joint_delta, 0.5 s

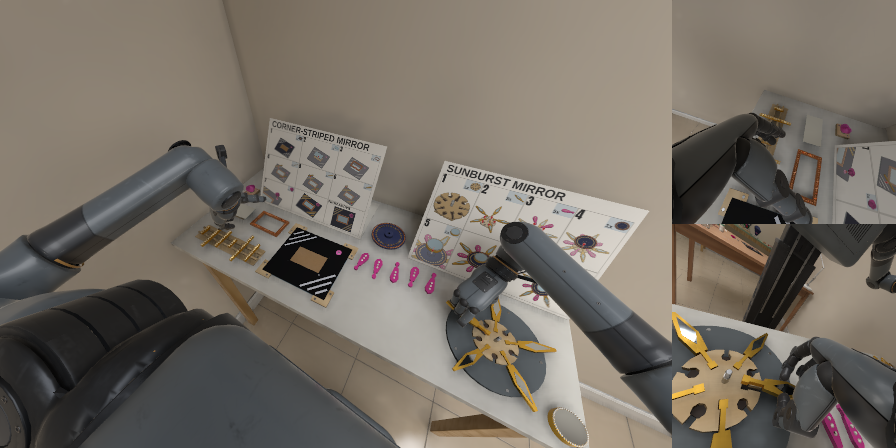R joints 49 37 -53 83 101 -102 -97, 474 -111 28, -11 -4 -99, -86 50 8, 8, tips 16 28 108, 25 60 110, 6 44 64, -14 42 56. L joints -41 63 40 127 -135 88 -28, 375 509 164, 70 7 -71, 53 -72 45, 96, tips 17 13 122, 29 -106 123, 6 -107 125, -18 -107 121. Torso joints 639. Base. Camera 117 42 612, 57 36 -74, 54 -84 0

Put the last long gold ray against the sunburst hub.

R507483488478489497498492t504509496i499489493m500501499r500501500 L500500500501500500500500t500500500i500500500m500500500 B500500500
